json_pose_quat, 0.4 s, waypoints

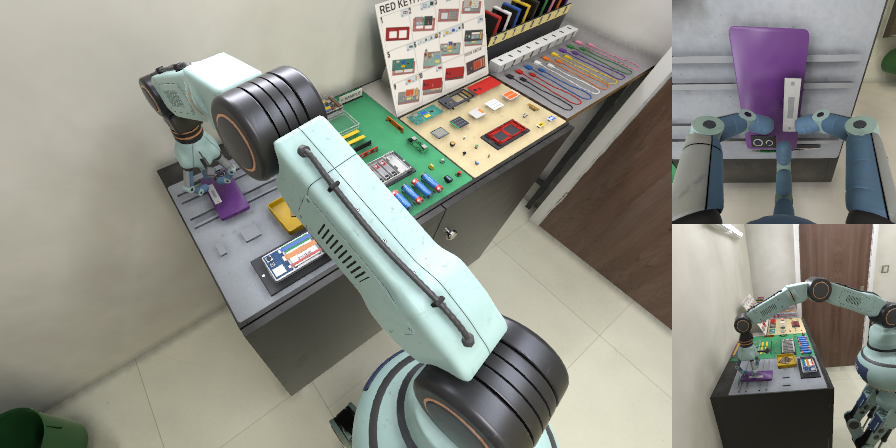R 649 110 39, -1 0 -100, 51 86 0, 26, tips 0 -21 133, 19 11 133, -18 10 133. Camera 29 169 643, 47 -33 -82, -57 -82 0
{"arm": {"position": [0.649, 0.110, 0.039], "rotation": [0.004, -0.264, -0.964, 0.001], "gripper": 0.026, "thumb": [0.000, -0.021, 0.133], "index": [0.019, 0.011, 0.133], "middle": [-0.018, 0.010, 0.133]}}

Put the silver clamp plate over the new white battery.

{"arm": {"position": [0.650, 0.117, 0.023], "rotation": [0.004, -0.281, -0.960, 0.000]}}
